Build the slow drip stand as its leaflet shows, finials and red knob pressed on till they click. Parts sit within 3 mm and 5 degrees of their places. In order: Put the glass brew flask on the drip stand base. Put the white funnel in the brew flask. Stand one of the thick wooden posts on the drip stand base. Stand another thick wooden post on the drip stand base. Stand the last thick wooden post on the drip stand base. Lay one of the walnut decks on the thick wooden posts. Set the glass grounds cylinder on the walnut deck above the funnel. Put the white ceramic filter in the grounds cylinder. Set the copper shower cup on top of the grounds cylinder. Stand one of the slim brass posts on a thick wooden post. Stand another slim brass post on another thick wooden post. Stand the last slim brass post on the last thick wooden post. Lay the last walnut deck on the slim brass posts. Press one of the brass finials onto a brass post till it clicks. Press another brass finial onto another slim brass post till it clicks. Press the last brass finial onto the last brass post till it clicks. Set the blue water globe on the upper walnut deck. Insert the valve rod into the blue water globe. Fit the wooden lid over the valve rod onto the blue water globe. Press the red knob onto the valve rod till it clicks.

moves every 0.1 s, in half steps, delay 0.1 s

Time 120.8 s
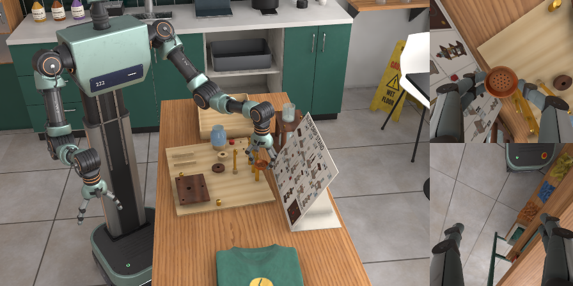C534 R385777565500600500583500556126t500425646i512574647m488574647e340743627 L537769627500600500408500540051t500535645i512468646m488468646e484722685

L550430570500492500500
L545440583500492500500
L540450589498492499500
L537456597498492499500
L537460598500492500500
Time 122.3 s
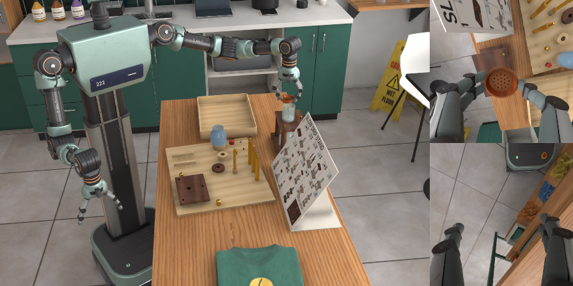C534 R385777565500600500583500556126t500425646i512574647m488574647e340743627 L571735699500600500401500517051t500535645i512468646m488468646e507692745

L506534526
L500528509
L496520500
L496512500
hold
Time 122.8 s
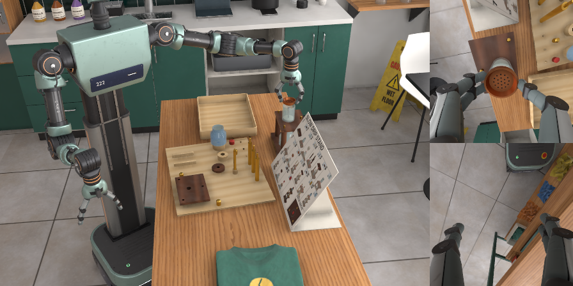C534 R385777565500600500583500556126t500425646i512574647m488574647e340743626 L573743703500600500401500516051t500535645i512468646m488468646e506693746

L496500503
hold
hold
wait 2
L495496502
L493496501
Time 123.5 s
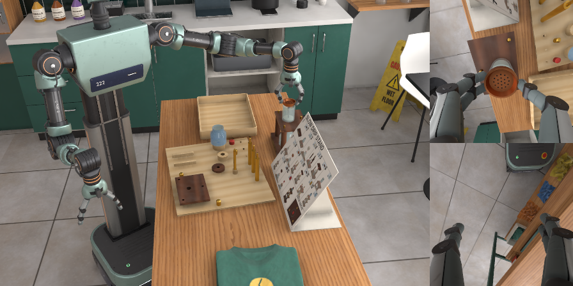C534 R385777565500600500583500556126t500425646i512574647m488574647e340743627 L573744703500600500401500516051t500535645i512468646m488468646e506693746

hold
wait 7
L497496501
hold
L500498500
L499504502
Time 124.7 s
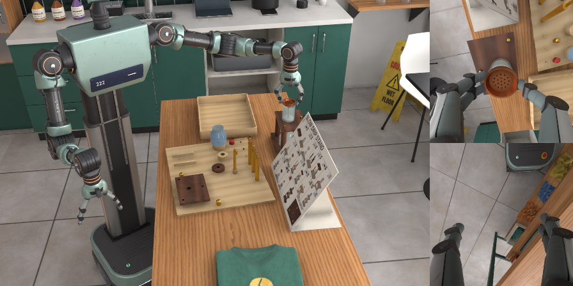C534 R385777565500600500583500556126t500425646i512574647m488574647e340743627 L572744703500600500401500516051t500535645i512468646m488468646e506693747

L497506501
hold
hold
L495498502
L495502502
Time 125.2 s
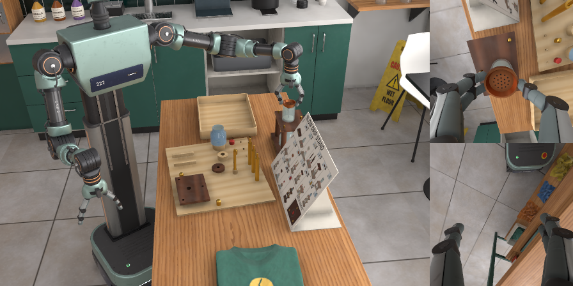C534 R385777565500600500583500556126t500425646i512574647m488574647e340743627 L573745703500600500401500516051t500535645i512468646m488468646e506694746

L497502501
L497502501
L497506501
L495506502
L495502502
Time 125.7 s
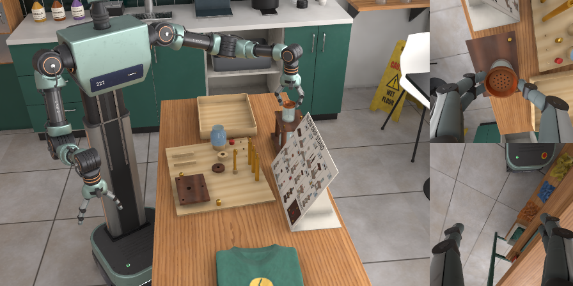C534 R385777565500600500583500556126t500425646i512574647m488574647e340743627 L573747703500600500401500516051t500535645i512468646m488468646e505695746

L497500501
L497500501
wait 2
Lt500491499i500507499m500508499
L497502501t500499500i500501500m500501500
Lt500501500i500499500m500499500
L497500501t500502500i500497500m500497500
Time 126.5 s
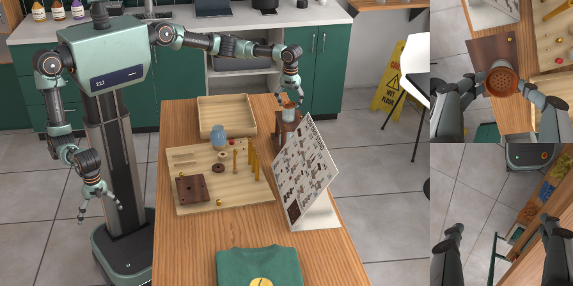C534 R385777565500600500583500556126t500425646i512574647m488574647e340743627 L573747703500600500401500516052t500536645i512467646m488467646e505695746

L497496501t500503500i500496500m500496500
L497490501t500507500i500492500m500492500
L495472502
L494456499t500504500
L486454483t500501500
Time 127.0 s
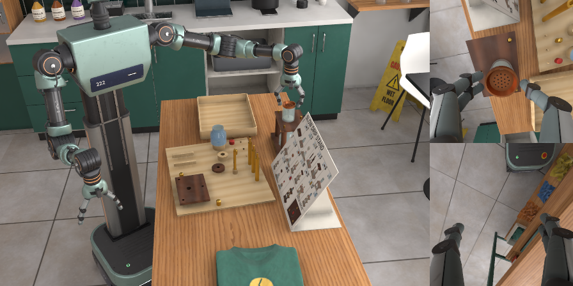C534 R385777565500600500583500556126t500425646i512574647m488574647e340743627 L573744703500600500401500516067t500543645i512459647m488459646e506693746

L477462464500498500500
L456486443500496500500
L440506427500494500500
L429522426500494500500
L423528429500494500500
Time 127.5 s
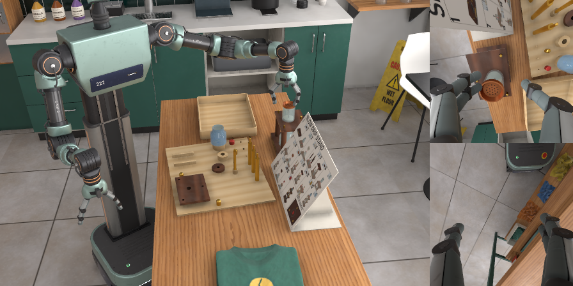C534 R385777565500600500583500556126t500425646i512574647m488574647e340743627 L565739692500600500401500513068t500543645i512458647m488458646e506697743

L417532435500494500500
L411532441499492502500
L408534448499492502500
L405538453499494502500
L412544464500496500500
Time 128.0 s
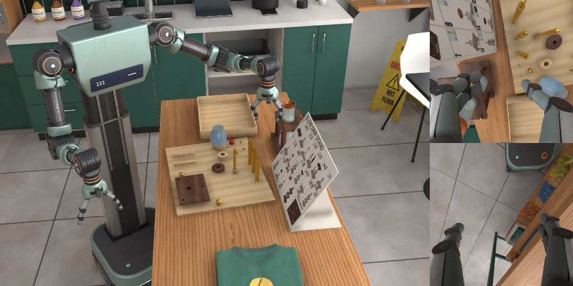C534 R385777565500600500583500556126t500425646i512574647m488574647e340743627 L540749674500600500400500506068t500543645i512458647m488458646e498713738

L421552477500496500500
L447552489499496502500
L472542496
L491524500
hold
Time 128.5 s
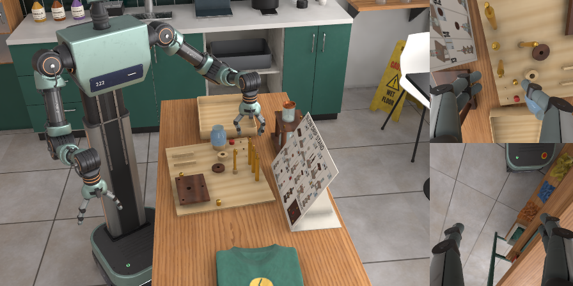C534 R385777565500600500583500556126t500425646i512574647m488574647e340743627 L526761669500600500400500503068t500543645i512458647m488458646e491722737

hold
L497496501
L497500501t500496500i500504500m500504500
L497522501t500488500i500512500m500512500
L499546502t500488500i500512500m500512500
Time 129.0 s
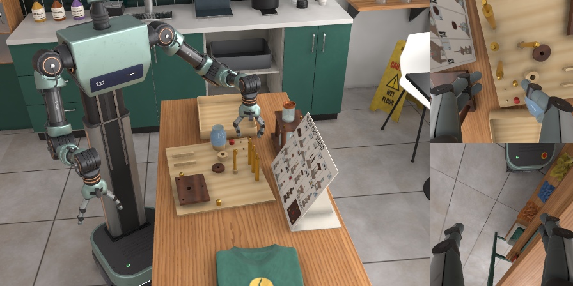C534 R385777565500600500583500556126t500425646i512574647m488574647e340743627 L526763669500600500400500503065t500542645i512460647m488460646e490722737

L499554502t500488500i500512500m500512500
L499550502t500488500i500512500m500512500
L497538501t500488500i500512500m500512500
L497524501499500497500t500488500i500512500m500512500
L497510501t500488500i500512500m500512500
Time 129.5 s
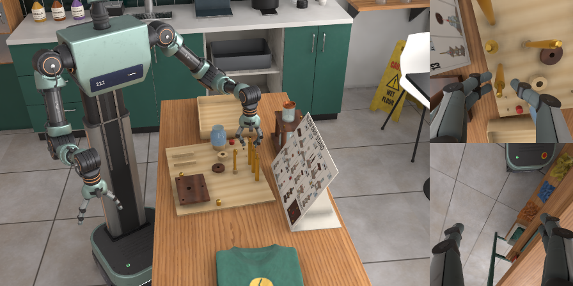C534 R385777565500600500583500556126t500425646i512574647m488574647e340743627 L526776669500600500400500503025t500521645i512479647m488479647e484728736

Lt500496499i500503499m500503499
Lt500488496i500510497m500509497
Lt500498499i500502499m500502499
Lt500489497i500509498m500509498
Lt500482491i500515494m500515494
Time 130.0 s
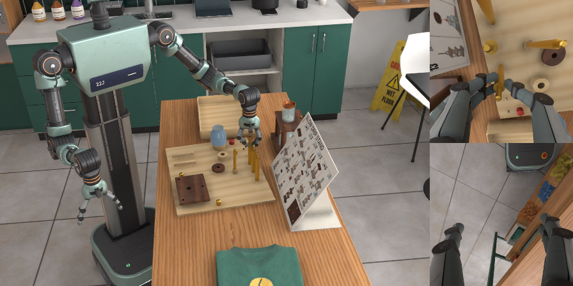C534 R385777565500600500583500556126t500425646i512574647m488574647e340743627 L526777669500600500400500503008t500512644i512487646m488487646e484728736

Lt500477488i500519492m500519492
Lt500480489i500516493m500516493
Lt500482491i500515494m500515494
Lt500484492i500513495m500513495
Lt500485493
L497488501
L497478501
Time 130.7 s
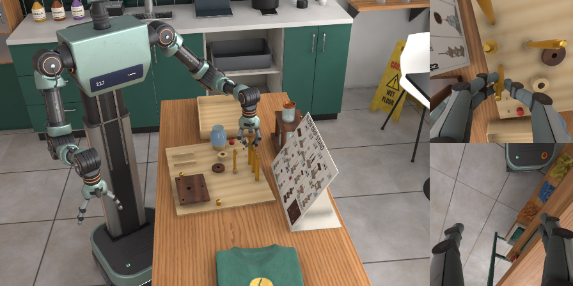C534 R385777565500600500583500556126t500425646i512574647m488574647e340743627 L526777669500600500400500503007t500512644i512488646m488488646e484728736

L499466502
L501456503
L509446505
L520440509
L541432516502498501500
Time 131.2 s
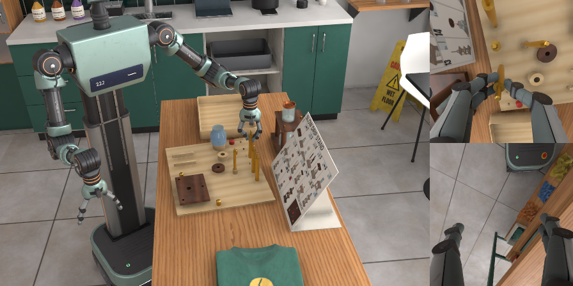C534 R385777565500600500583500556126t500425646i512574647m488574647e340743627 L529765670501600500400501504007t500512644i512488646m488488646e490722738

L559424522
L567424524500496500500
L570426526500496500500
L573430529500496500500
L576432531498494499500
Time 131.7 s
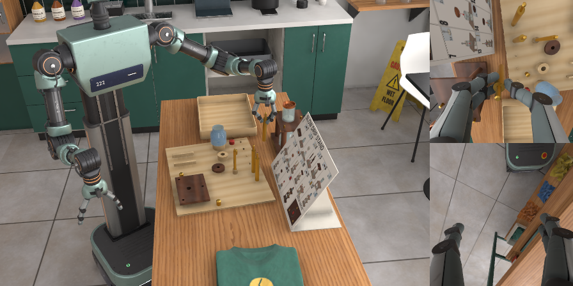C534 R385777565500600500583500556126t500425646i512574647m488574647e340743627 L547746676500600500400500500007t500512644i512488646m488488646e501708737

L574438532499494497500
L575440533501494498500
L580444538501494498500
L579450540500494496500
L578454544
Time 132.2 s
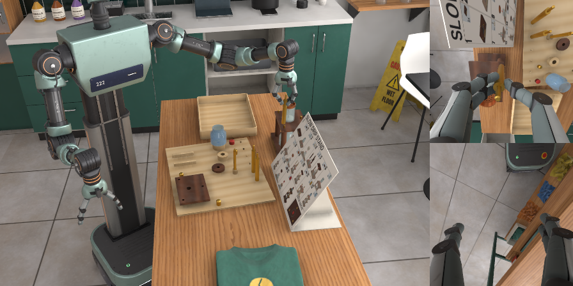C534 R385777565500600500583500556126t500425646i512574647m488574647e340743627 L569731685501600499400501494007t500512644i512488646m488488646e508699730

L577460550500496496500
L568480563501494498500
L554500572502496501500
L535520565503498502500
L518534549
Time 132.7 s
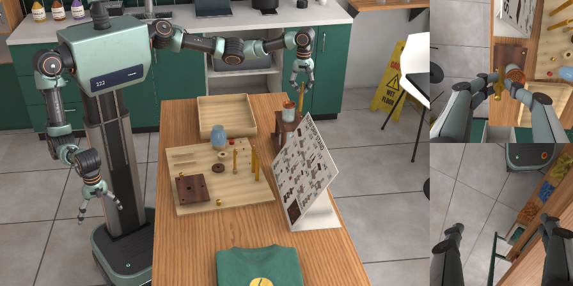C534 R385777565500600500583500556126t500425646i512574647m488574647e340743627 L585727699500600499400500491007t500512644i512488646m488488646e512691724

L506536526503498499500
L498530508
L496520500
L496510500
L496504500
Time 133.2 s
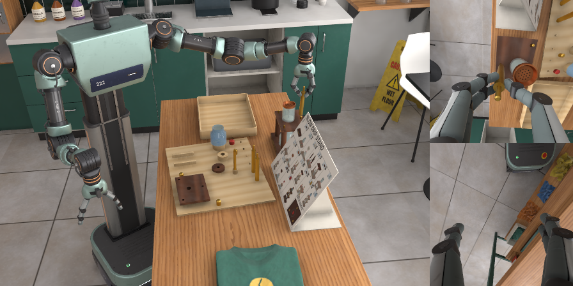C534 R385777565500600500583500556126t500425646i512574647m488574647e340743627 L587736704499600500400499490007t500512644i512488646m488488646e512691725

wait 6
L496496503
hold
L497496501
L498496499
L498498499
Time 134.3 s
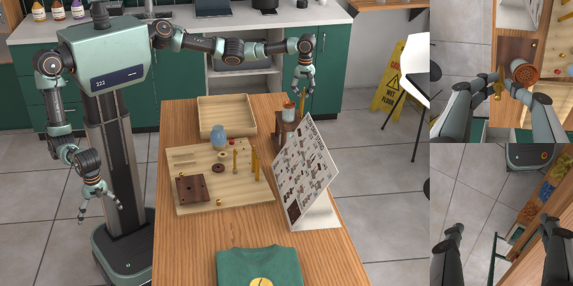C534 R385777565500600500583500556126t500425646i512574647m488574647e340743627 L587736704499600501401499490007t500512644i512488646m488488646e512692725

L498502499
L497504501
L496502500
L496502500
L496502500
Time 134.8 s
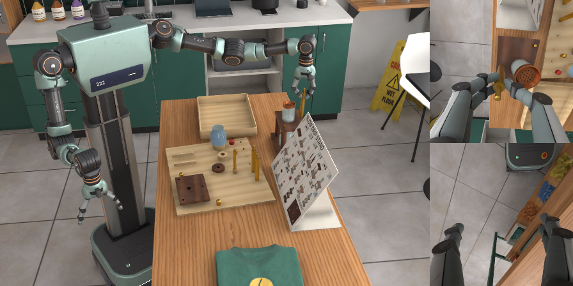C534 R385777565500600500583500556126t500425646i512574647m488574647e340743627 L587738704499600501401499490007t500512644i512488646m488488646e512692724

L496502500
L495504502
L495508502
L496508503
L497508501
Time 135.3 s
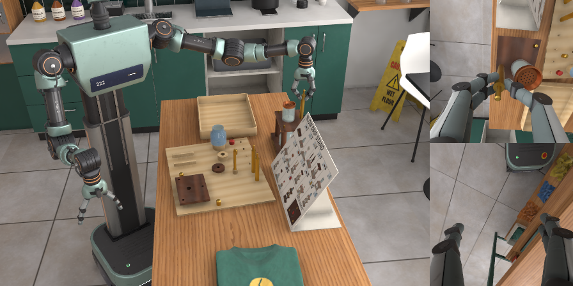C534 R385777565500600500583500556126t500425646i512574647m488574647e340743627 L587740704499600501401500490007t500512644i512488646m488488646e511693724

L496504500
L496502500
hold
hold
hold
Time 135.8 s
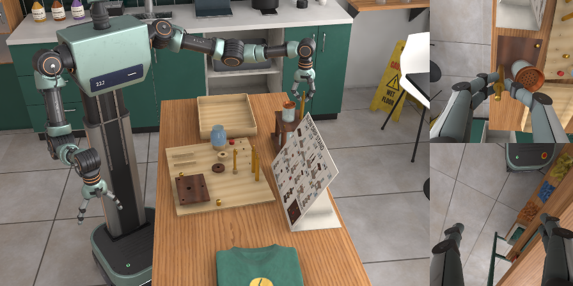C534 R385777565500600500583500556126t500425646i512574647m488574647e340743627 L587741704500600501401500490007t500512644i512488646m488488646e511693724

L497502501t500491496i500507497m500507497
Lt500499500i500501500m500501500
Lt500501500i500499500m500499500
Lt500503500i500497500m500497500
L497498501t500503500i500496500m500496500
L497492501t500507500i500492500m500492500
L496478500t500517500i500484500m500484500
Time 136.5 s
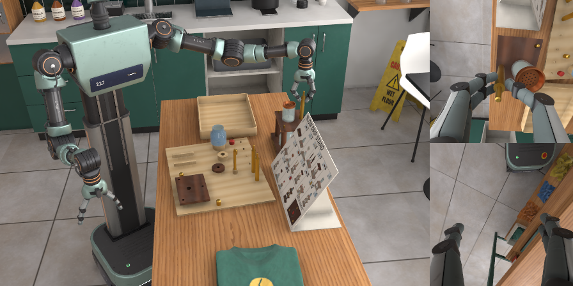C534 R385777565500600500583500556126t500425646i512574647m488574647e340743627 L588741704499600501401499490014t500515645i512485646m488485646e511693724

L495466502t500517501i500484501m500484501
L495458502
L495454502i500494500
L497450501
L496450500
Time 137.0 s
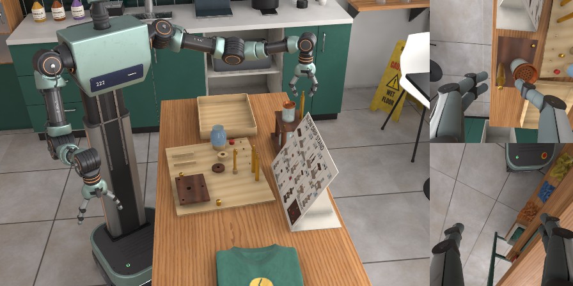C534 R385777565500600500583500556126t500425646i512574647m488574647e340743627 L587732704500600500400500490048t500533646i512468647m488468647e512689724

L485456489499500497500
L473462475
L455480454498498495500
L439500436498496495500
L433520428497496496500
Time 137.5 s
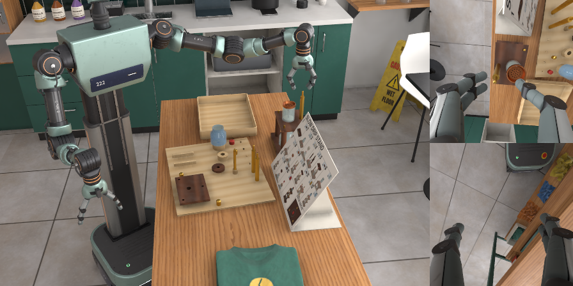C534 R385777565500600500583500556126t500425646i512574647m488574647e340743627 L583724698503600500401502489048t500533646i512468646m488468647e511691727

L434534426498496499500
L437544428497496501500
L440548427498494503500
L440550427498494503500
L440548427497496501500
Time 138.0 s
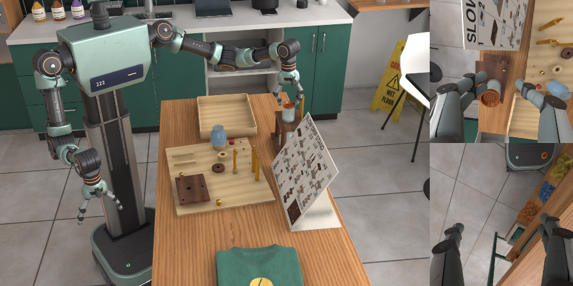C534 R385777565500600500583500556126t500425646i512574647m488574647e340743627 L565735677504600499401503485048t500533646i512468646m488468647e506705725

L442546428498496499500
L444544428497496498500
L445546426496496495500
L445548423496496495500
L441546426497496498500
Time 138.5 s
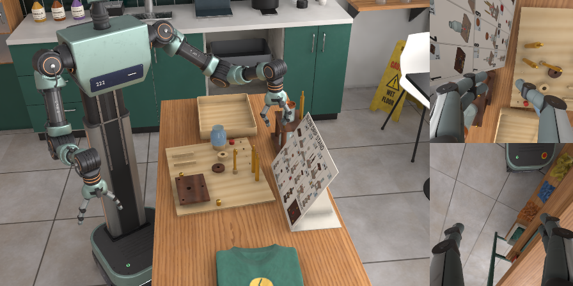C534 R385777565500600500583500556126t500425646i512574647m488574647e340743627 L551748657506600497402505481048t500533646i512468646m488468647e497719713

L436540430499496502500
L432538437502496505500
L435534448504496509500
L450534467505498507500
L469532482504500505500
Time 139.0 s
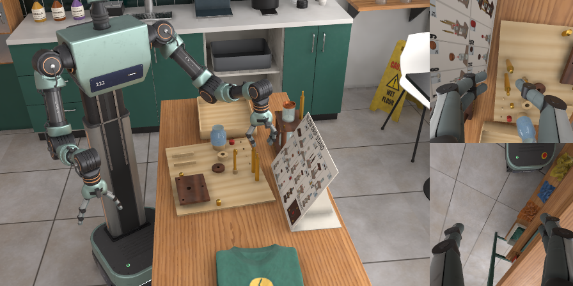C534 R385777565500600500583500556126t500425646i512574647m488574647e340743627 L536758641503600498403502477048t500533646i512468646m488468647e487726701

L487520495
hold
hold
hold
hold
hold
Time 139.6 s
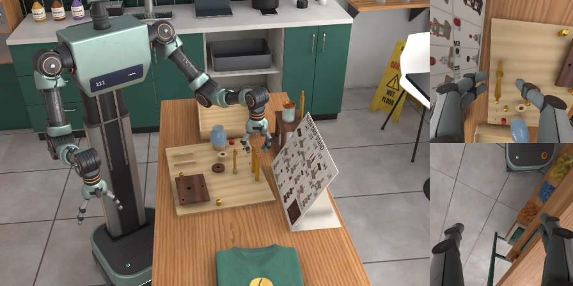C534 R385777565500600500583500556126t500425646i512574647m488574647e340743627 L532763639500600500403500478048t500533646i512468646m488468647e484728698

L501498503
hold
hold
hold
L499522502t500491500i500508500m500509500
L498546503t500488500i500512500m500512500
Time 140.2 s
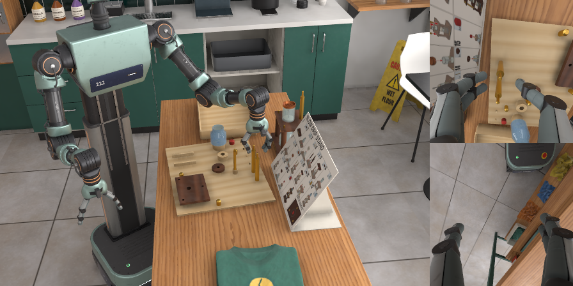C534 R385777565500600500583500556126t500425646i512574647m488574647e340743627 L532763639501600500403500478048t500533646i512468646m488468647e484728698

L498558503t500488500i500512500m500513500
L499550502t500487500i500512500m500513500
L497536501t500492500m500508500
L497524501t500492498i500505499m500506498
L497510501t500497500i500503500m500504500
